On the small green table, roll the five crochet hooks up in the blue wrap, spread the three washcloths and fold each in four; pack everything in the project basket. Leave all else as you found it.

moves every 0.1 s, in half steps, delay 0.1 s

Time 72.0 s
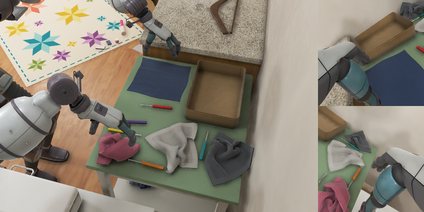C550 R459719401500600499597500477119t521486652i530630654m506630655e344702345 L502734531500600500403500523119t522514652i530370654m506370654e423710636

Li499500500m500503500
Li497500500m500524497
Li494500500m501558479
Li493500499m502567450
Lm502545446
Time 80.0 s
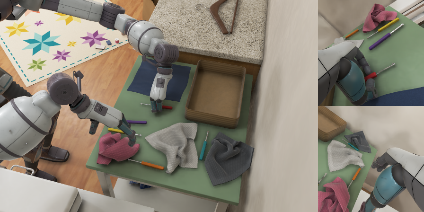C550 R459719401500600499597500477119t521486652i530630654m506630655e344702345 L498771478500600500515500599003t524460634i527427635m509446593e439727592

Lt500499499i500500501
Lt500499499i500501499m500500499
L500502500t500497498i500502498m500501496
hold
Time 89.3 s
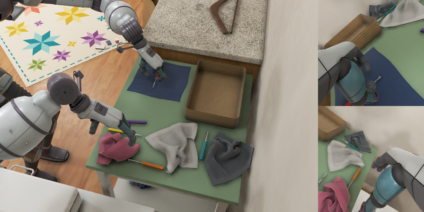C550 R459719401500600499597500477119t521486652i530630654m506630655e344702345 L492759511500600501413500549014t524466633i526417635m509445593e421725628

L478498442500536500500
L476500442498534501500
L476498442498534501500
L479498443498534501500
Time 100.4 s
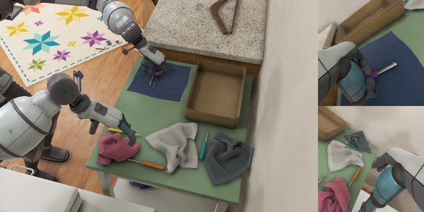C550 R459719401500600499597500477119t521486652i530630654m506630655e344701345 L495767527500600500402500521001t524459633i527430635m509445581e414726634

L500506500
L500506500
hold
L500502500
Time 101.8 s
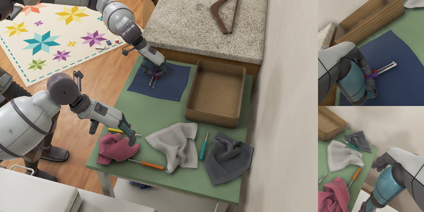C550 R459719401500600499597500477119t521486652i530630654m506630655e344701345 L495768527500600500402500521002t524460633i527430635m509445581e414727634

Lt500501500i500498500
hold
Lt500505500i499495500
Lt500504500i499494500
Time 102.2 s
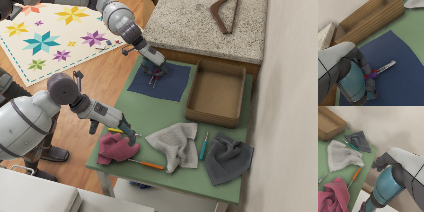C550 R459719401500600499597500477119t521486652i530630654m506630655e344701345 L495768527500600500402500521004t524461633i527428635m509445581e414727634

Lt500502500i499494500
Lt500499500
hold
Li500499501
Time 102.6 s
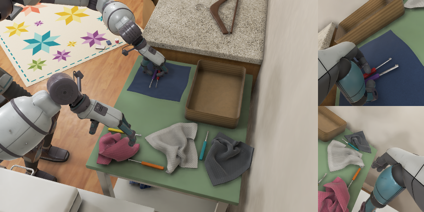C550 R459719401500600499597500477119t521486652i530630654m506630655e344701345 L494768527500600500402500521010t524464633i526422635m509445581e414727634

Li500500501
hold
Li500501501
L500500500
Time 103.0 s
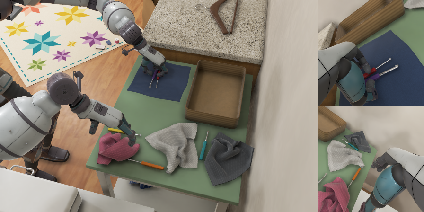C550 R459719401500600499597500477119t521486652i530630654m506630655e344701345 L495768527500600500402500521009t524463633i526422635m509445581e414727634

L500494500i500501501
L500482500i500501500
L499462498501498502500i500500499m500500502
L498446492501500502500i500498499m500501506
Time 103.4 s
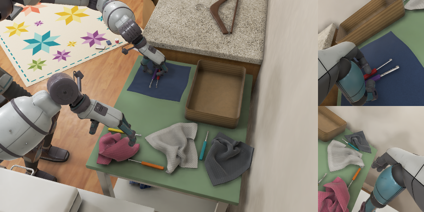C550 R459719401500600499597500477119t521486652i530630654m506630655e344702345 L494765527500600500402500521009t524463633i526423636m509445581e414726634

L493454479500510500500t500501500i499496500m500500507
L489472467500520500500m500500507
L484488457500528500500i500498500m500500505
L481496447500532500500m500500504
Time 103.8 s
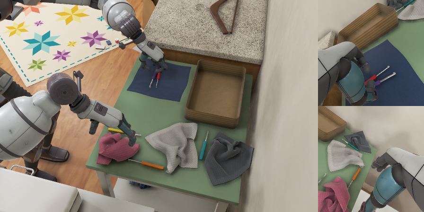C550 R459719401500600499597500477119t521486652i530630654m506630655e344701345 L493757522500600500405500530011t524464633i526420635m509445590e417724633

L478498442498532501500e518500479
L478498442498532501500
L479500443498534501500
L478500442498534501500
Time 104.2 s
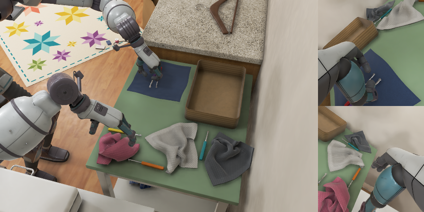C550 R459719401500600499597500477119t521486652i530630654m506630655e344702345 L488757510500600500415500552011t524464633i526419635m509445593e421724628

L478500442500534500500
L478500442500534500500
L478500442498532501500
L478498442498532501500
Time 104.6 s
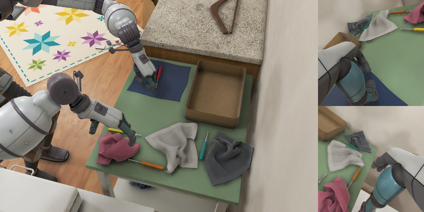C550 R459719401500600499597500477119t521486652i530630654m506630655e344702345 L484757499500600501428499570011t524464633i526419635m509445593e425726622

L479498443498534501500e522498465
L479500443498534501500e524496464
L478500442498532501500
L478500442498532501500
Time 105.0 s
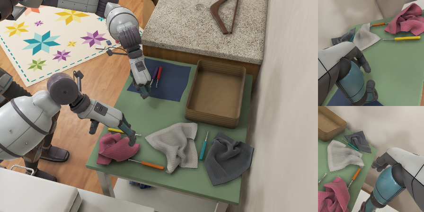C550 R459719401500600499597500477119t521486652i530630654m506630655e344702345 L479757485500600501450499587011t524464633i526419635m509445593e430726614

L478498442498534501500
L478500442500534500500
L478500442500532500500
L481498442498532501500
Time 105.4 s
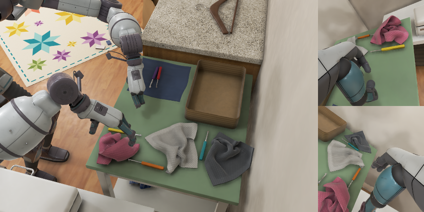C550 R459719401500600499597500477119t521486652i530630654m506630655e344702345 L474757472500600501473499596011t524464633i526419635m509445593e435726604

L478498442498534501500
L478500442500534500500
L478500442500532500500
L479500443498532501500
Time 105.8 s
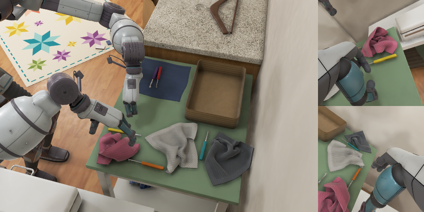C550 R459719401500600499597500477119t521486652i530630654m506630655e344702345 L470756461500600500495500600011t524464633i526419635m509445593e439727592

L480504450498530501500e515494447
L483510455500526500500
L488526461500516500500
L488544465
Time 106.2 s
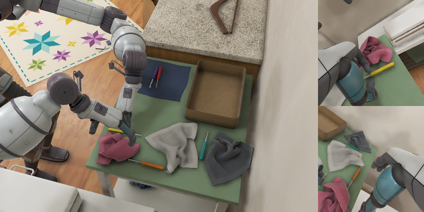C550 R459719401500600499597500477119t521486652i530630654m506630655e344701345 L466758449500600500518500598011t524464633i526419635m509445593e442726580

L494542476
L497526486
L499512494
hold
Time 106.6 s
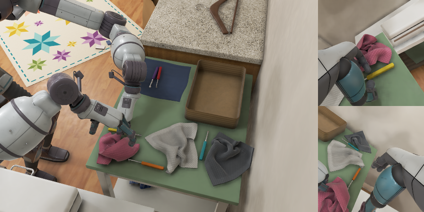C550 R459719401500600499597500477119t521486652i530630654m506630655e344701345 L465765445499600500519500598011t524464633i526419635m509445593e441729575

hold
hold
L500502500
L498504496
L496508493
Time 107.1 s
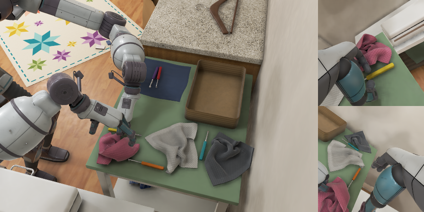C550 R459719401500600499597500477119t521486652i530630654m506630655e344701345 L464766444499600500519500598011t524464633i526419635m509445593e441730575

L496508493500502500500
L496508493
L498506492
L498508492499500498500
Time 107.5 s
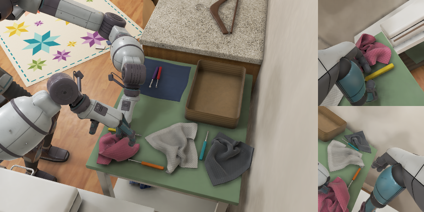C550 R459719401500600499597500477119t521486652i530630654m506630655e344701345 L464767443499600500520500598011t524464633i526419635m509445593e441731574

L498510496
L497510499
L500510500
L501510497
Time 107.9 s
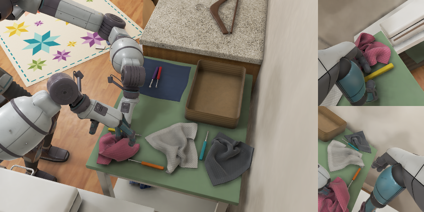C550 R459719401500600499597500477119t521486652i530630654m506630655e344701345 L463769442500600500520500598011t524464633i526419635m509445593e440732573

L499512498
L500510500
L500510500
L500500500
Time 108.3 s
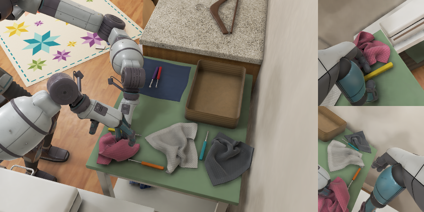C550 R459719401500600499597500477119t521486652i530630654m506630655e344701345 L463771441500600500520500598011t524464633i526420635m509445593e440733573

hold
hold
hold
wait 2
L501500502t500497500i500502501
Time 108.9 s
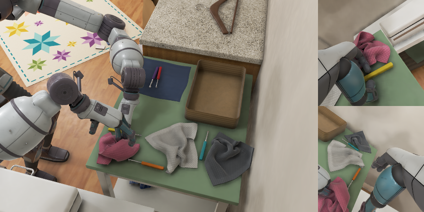C550 R459719401500600499597500477119t521486652i530630654m506630655e344701345 L463771442500600500520500598011t524464633i526420635m509445593e440733573

Lt500495500i500504501
Li500505500
Li500505500
Lt500498500i500505500
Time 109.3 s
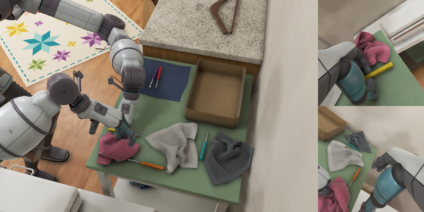C550 R459719401500600499597500477119t521486652i530630654m506630655e344701345 L463771442500600500520500598005t524460633i526424635m509445593e440733573

Lt500498500i500505500
Lt500497500i500505500
Lt500500499i500501499
L500502500t501497498i501503498m500500498
